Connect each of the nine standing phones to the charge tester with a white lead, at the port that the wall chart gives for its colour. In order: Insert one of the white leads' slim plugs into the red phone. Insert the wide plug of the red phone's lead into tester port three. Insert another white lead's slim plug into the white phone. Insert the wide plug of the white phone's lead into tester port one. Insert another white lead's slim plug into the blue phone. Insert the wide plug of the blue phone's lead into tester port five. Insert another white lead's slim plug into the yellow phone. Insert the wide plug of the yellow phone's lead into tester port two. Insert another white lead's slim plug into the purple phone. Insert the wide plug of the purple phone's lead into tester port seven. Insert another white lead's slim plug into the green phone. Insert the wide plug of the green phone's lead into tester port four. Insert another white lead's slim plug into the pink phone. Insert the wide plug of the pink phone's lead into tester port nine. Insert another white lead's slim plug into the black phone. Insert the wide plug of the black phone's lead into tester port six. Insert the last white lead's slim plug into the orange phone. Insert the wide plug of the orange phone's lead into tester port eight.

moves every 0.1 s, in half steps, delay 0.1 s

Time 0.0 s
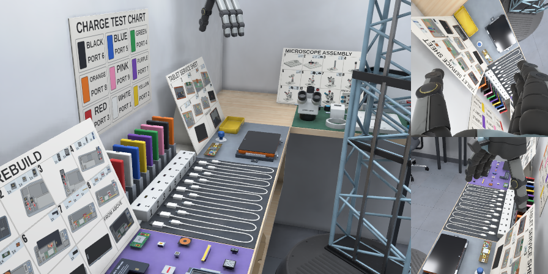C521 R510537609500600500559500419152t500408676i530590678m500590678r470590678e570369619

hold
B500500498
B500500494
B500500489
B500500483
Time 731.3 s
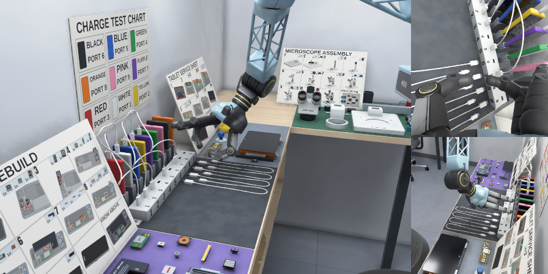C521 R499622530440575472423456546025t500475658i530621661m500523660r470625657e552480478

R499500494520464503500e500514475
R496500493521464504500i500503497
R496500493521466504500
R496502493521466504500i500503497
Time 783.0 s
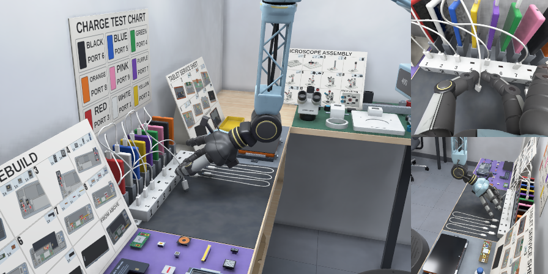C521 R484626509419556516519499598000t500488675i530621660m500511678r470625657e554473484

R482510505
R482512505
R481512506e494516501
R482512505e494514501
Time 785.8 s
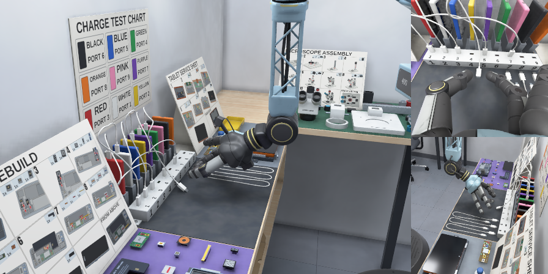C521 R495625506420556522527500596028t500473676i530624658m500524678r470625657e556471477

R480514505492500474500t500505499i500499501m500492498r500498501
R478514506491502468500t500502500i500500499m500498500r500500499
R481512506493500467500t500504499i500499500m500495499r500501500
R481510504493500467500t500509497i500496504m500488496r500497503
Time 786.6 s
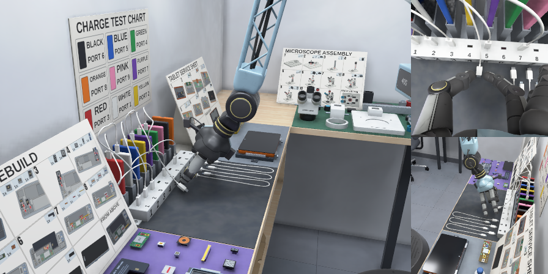C521 R488631507450585516527499596017t500478675i530623658m500519677r470625657e559463486

R480512505491500468500m500501501
R481512506491500468500
R482512505492500470500
R487514501496500481500
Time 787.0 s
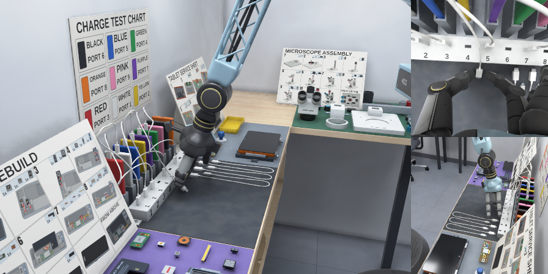C521 R485634508471595510527498596021t500477676i530624657m500521678r470625657e557465488

R492516502
R497514502499500498500
R497508502
hold
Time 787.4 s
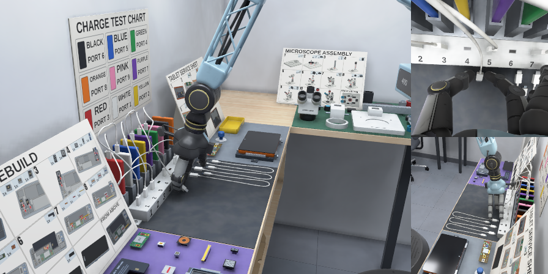C521 R483637508477597509527498596020t500477676i530624657m500521678r470625657e555470488

hold
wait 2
R500502500
hold
hold
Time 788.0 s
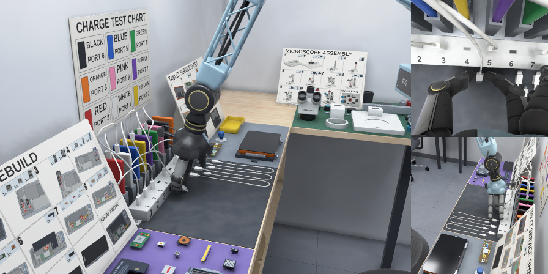C521 R483637509477597509527498596020t500477676i530624657m500521678r470625657e555470488

hold
R501498502t500503500m500496500
R499498503t500504500m500495500
Rt500504500m500494500
Rt500504500m500494500
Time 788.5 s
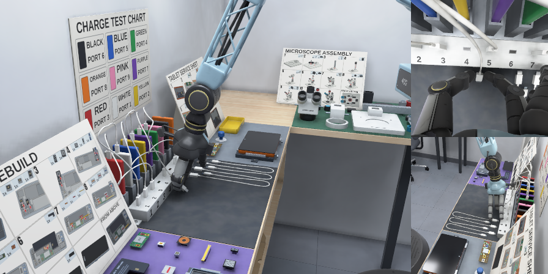C521 R483637509476597509527498596016t500479676i530624657m500519678r470625657e555470489

Rt500502499m500494498
Rt500510496i500497503m500483492r500497503
Rt500517492i500495505m500473486r500493506
Rt500520491i500492506m500470484r500491508
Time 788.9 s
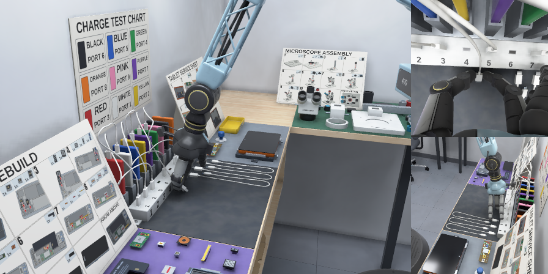C521 R483637509477597509527498596012t500481676i530624657m500515678r470624657e555470489

Rt500520491i500492506r500492507
Ri500492506r500492506
Ri500492505r500492506
R500498500i500492505r500494504
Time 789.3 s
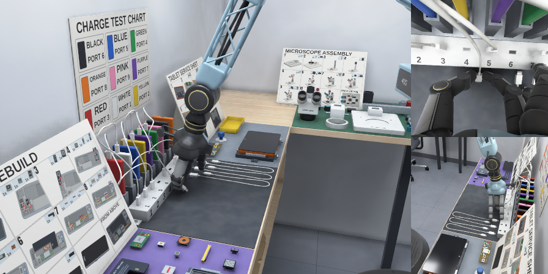C521 R483637509477597509527498596010t500482675i530615664m500515677r470614666e555470489

R500494500i500492505r500495503
R502490499i500492505
R503480498i500492505r500496502
R506472499i500492505r500495503
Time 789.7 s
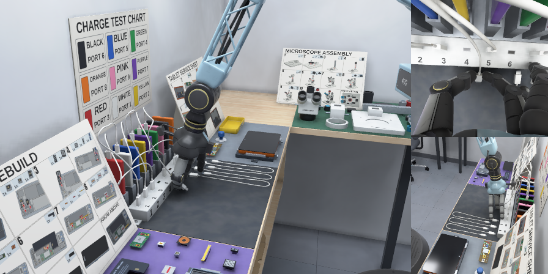C521 R483636509477597509527497596010t500482675i530608669m500515677r470607671e555469488

R504478500i500492504r500494503
Ri500492504r500495503
hold
Rr500497502
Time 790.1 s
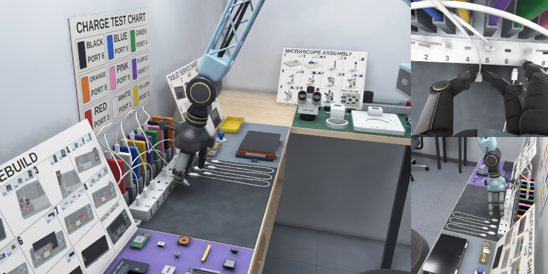C521 R484632509476597509527498596010t500482675i530598674m500515677r470601674e557466488

hold
Rr500499500
hold
hold
R507482496505500513500t500523490m500466482r500498500
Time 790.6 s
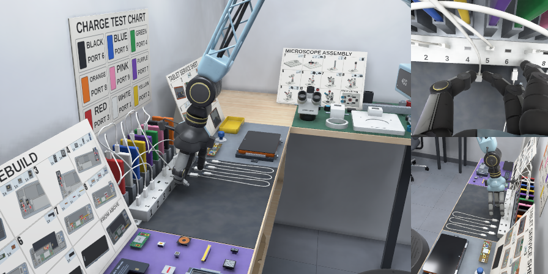C521 R484632509477597509527498596010t500482675i530595676m500515677r470598675e557466488

R511466491510500526500t500523489m500465480r500497501
R514460488512502534500m500464480r500497501
R509468488512502534500t500523489r500498501
R505476488511500533500e516492452
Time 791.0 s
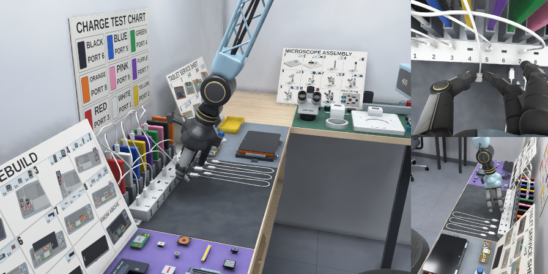C521 R485627507462591514528497596009t500482675i530595676m500515677r470596676e561460483

R502480487511500533500e510504448
R498484485511500535500
R495490487511500535500
R491494489512502534500
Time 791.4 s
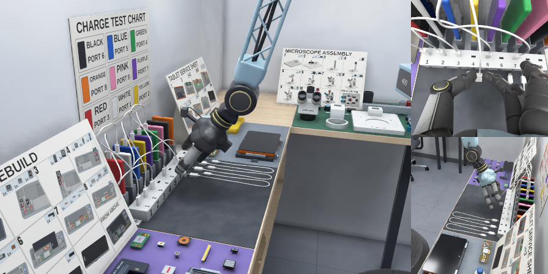C521 R485622505441578521529496596009t500482675i530595676m500515677r470595676e563460474

R490496490512502534500
R486500492511500535500
R482504496511500535500
R479506500511500535500
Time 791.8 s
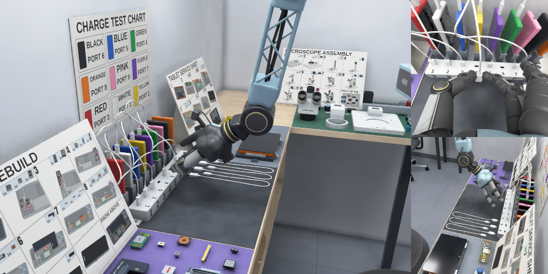C521 R482620503424559527530496595009t500482675i530595676m500515677r470595676e561468465

R478506498510500534500e478576462
R485504502506500522500e487554473
Re495526487
hold
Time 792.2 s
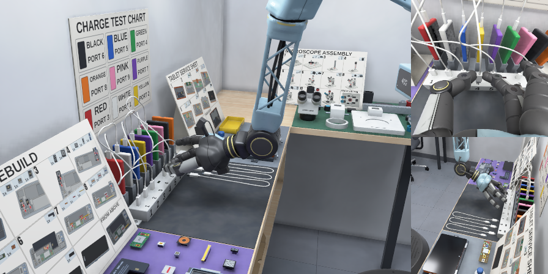C521 R478620503414540530531496595009t500482675i530595676m500515677r470595676e557481458

R501502502501500502500
hold
R500500500
Ri500502499r500502499
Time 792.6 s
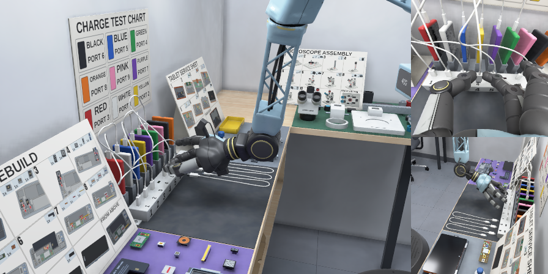C521 R478621503413539530531496595009t500482675i530595676m500515677r470595676e557482458

Ri500514493r500515492
Ri500515492
Ri500515491r500515491
Ri500514490r500514490
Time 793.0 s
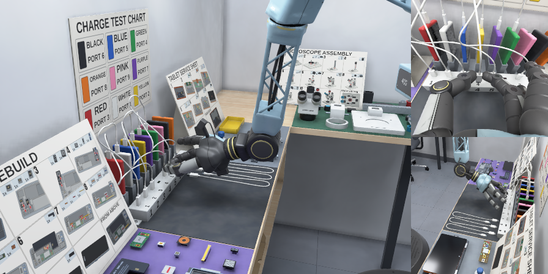C521 R478621503413539530531496595009t500482675i530606671m500515677r470605671e557482458

Ri500514490r500514490
Ri500512491r500512491
Ri500508493r500508493
Rr500505496
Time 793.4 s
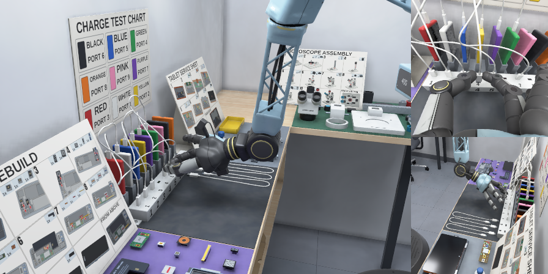C521 R478621503413539530531496595009t500482675i530622659m500515677r470622660e557482458

hold
hold
R486504503502504499500
R473510506505508497500
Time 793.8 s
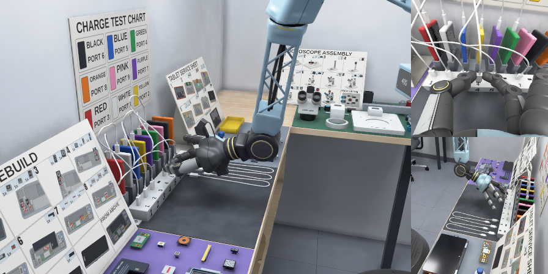C521 R478621503413539530531496595009t500482675i530622659m500515677r470627655e557482458

R467516507
R470516508
R478514510
R485512506
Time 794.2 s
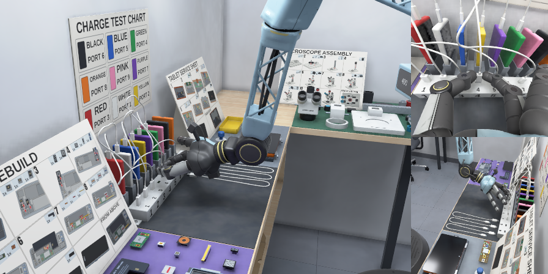C521 R472624504415539534534494594009t500482675i530622660m500515677r470626655e556486458

hold
hold
hold
R500500500
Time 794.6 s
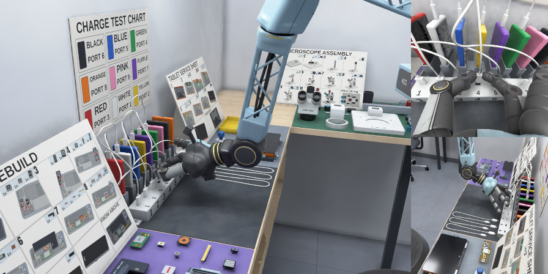C521 R470625505415539534534494594009t500482675i530622660m500515677r470626655e555488458

hold
hold
hold
R500504500500496500500
R500508500500492500500
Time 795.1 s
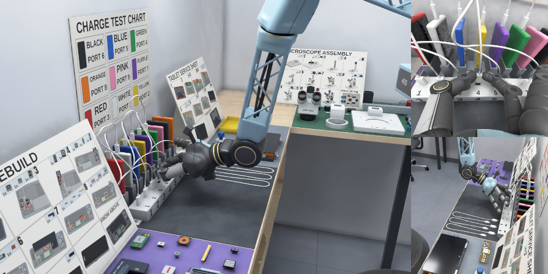C521 R470625505414539533534494594009t500482675i530622660m500515677r470626655e555488458

hold
hold
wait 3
R503502501
R503506501
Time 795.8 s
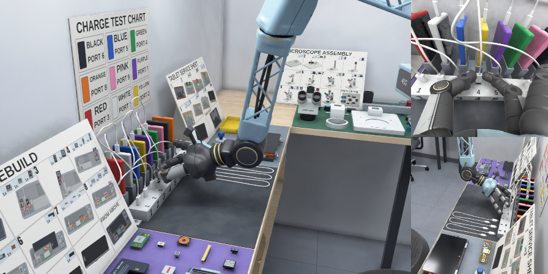C521 R470626505413539531531494595009t500482675i530622660m500515677r470626655e554489460

R501506502
R498506501
R498504501
R498504501
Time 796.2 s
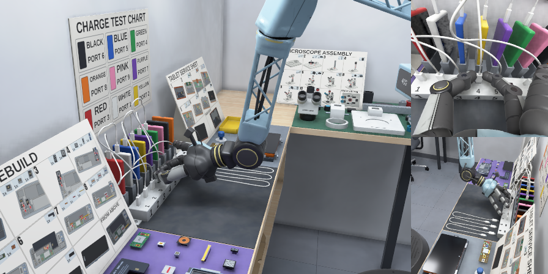C521 R470627505413539531531494595009t500482675i530622660m500515677r470626655e553490460

R498502501
R498502501
hold
R500502500
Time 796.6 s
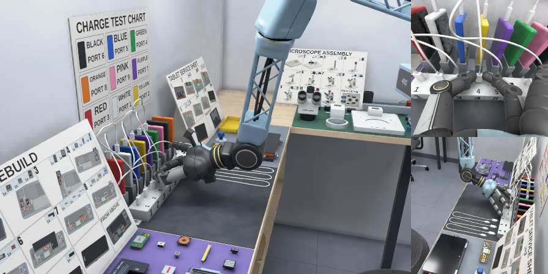C521 R469628505413539531531494595009t500482675i530622660m500515677r470626655e553490460

hold
R500504500
hold
R500506500
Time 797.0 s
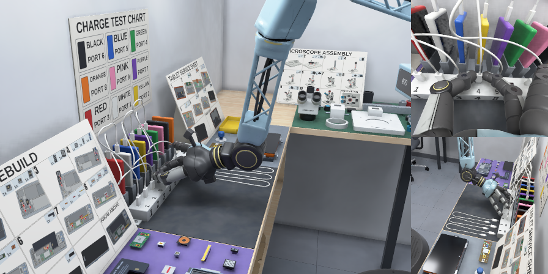C521 R469628505413539531531494595009t500482675i530622660m500515677r470626655e553491460

hold
hold
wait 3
R500508500498500497500
R500510500498500492500
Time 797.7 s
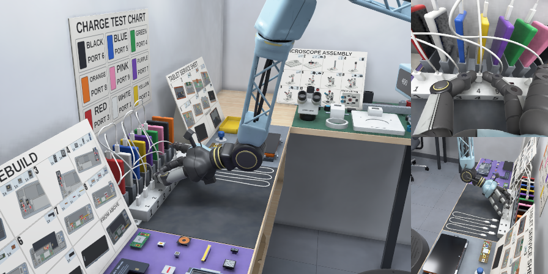C521 R469628505413539531531494595009t500482675i530622660m500515677r470626655e553491460

R500512500496500489500
R500512500496500489500
R500514500498500488500
R502514499499500489500
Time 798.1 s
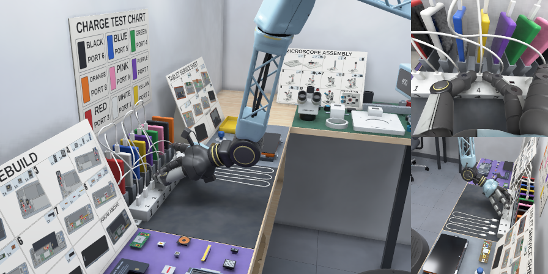C521 R469629505416545530531494595009t500483675i530622660m500515677r470626655e553488462

hold
hold
hold
R500502500
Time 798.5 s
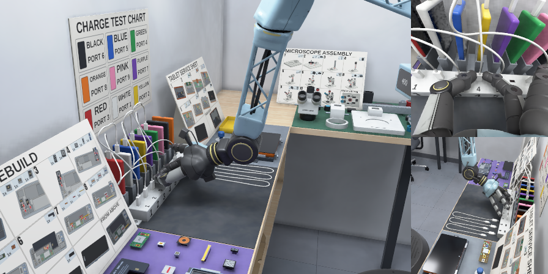C521 R469630505418548530531493595009t500483675i530622660m500515677r470626655e553487463

R500500500e502496496
R500498500e502496496
Re502496499
hold
